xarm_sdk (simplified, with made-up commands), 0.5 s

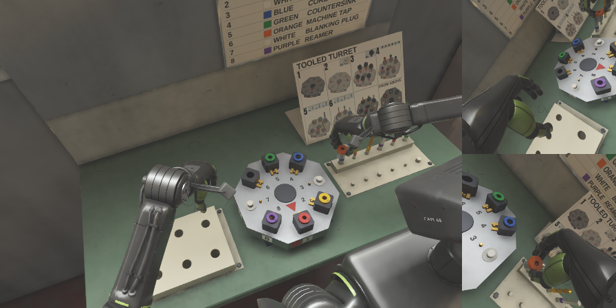R 442 -119 165, 0 -1 -100, 97 23 -1, 25, tips 15 25 124, 24 64 125, 6 65 126, -10 43 56, -22 41 51. L 380 313 276, 0 0 -100, -86 51 0, 58, tips 15 -10 125, 24 -83 126, 6 -83 125, -10 -40 66, -21 -40 59. Base. Camera -42 339 929, 61 -15 -78, -34 -93 -10
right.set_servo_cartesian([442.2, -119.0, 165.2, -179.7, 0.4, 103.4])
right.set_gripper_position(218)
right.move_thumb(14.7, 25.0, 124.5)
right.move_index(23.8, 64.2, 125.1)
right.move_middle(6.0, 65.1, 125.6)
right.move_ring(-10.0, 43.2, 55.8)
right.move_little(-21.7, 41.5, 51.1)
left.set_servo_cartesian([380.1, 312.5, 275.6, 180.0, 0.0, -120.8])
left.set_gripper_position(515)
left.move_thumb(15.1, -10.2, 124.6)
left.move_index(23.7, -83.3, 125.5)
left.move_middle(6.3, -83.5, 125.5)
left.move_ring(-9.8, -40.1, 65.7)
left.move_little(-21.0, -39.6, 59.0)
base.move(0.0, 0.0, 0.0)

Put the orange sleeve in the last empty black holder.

right.set_servo_cartesian([468.2, 1.6, 178.4, -179.9, 0.3, 119.0])
right.set_gripper_position(84)
right.move_thumb(15.3, 36.6, 122.1)
right.move_index(22.9, 59.0, 123.7)
right.move_middle(5.9, 59.0, 123.0)
right.move_ring(-10.1, 43.5, 55.5)
right.move_little(-21.1, 40.7, 52.0)
left.set_servo_cartesian([380.0, 313.0, 275.9, 180.0, 0.0, -120.9])
left.set_gripper_position(514)
left.move_thumb(15.1, -10.4, 124.6)
left.move_index(23.7, -84.1, 125.5)
left.move_middle(6.3, -84.3, 125.5)
left.move_ring(-9.9, -40.1, 65.5)
left.move_little(-21.5, -39.5, 58.4)
